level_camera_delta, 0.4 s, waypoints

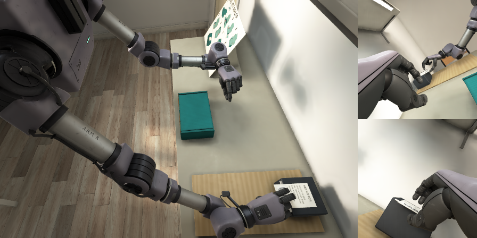R 294 669 111, 77 56 30, 56 -82 11, 31, tips 15 24 124, 23 70 125, 5 69 126, -11 40 66, -27 38 60. L 172 608 499, 15 77 -63, -22 64 74, 13, tips 15 -25 124, 22 -64 125, 5 -43 74, -11 -40 66, -27 -37 59. Base. Camera 1559, -7 83 55, 100 8 0

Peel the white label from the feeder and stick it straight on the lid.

R500501500500500500498t500502500i500500500m500498500r500500500l500500500 L499500500500499500493t500497500i500500500m500500499r500500499l500500499 B500500500
